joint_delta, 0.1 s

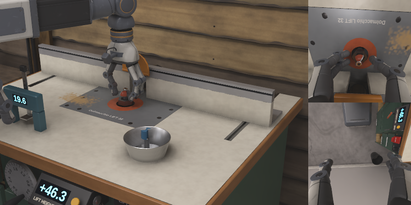R joints -24 115 100 0 -115 -66, 484 20 258, 0 0 -100, 0 100 0, 126, tips 0 -75 146, 12 74 147, -12 74 147. L joints 68 89 116 1 -90 -69, 250 666 34, 1 -2 -100, -100 0 -1, 45, tips 0 32 146, 12 -31 146, -12 -31 147. Torso joints 676. Camera 950 -250 504, -50 77 -40, 84 54 -1

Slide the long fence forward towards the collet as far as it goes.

L500516500500484503500t500500500i500500500m500500500
